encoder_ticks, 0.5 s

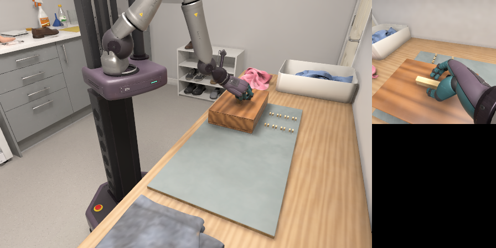R joints -48 44 2 120 -11 -35 51, 336 432 906, -20 55 -81, 92 38 3, 33, tips 15 23 124, 24 70 126, 6 71 125, -10 40 63, -22 40 57. Torso joints 730. Base. Camera 963 -409 1359, -66 55 -51, 64 77 0
1497,2548,2074,3414,1922,1645,2626,33,15,23,124,24,70,126,6,71,125,-10,40,63,-22,40,57,730,0,0,2048

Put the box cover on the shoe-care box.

1505,2488,2082,3433,1915,1686,2634,39,15,18,124,24,76,126,6,76,125,-10,41,65,-22,40,58,730,0,0,2048
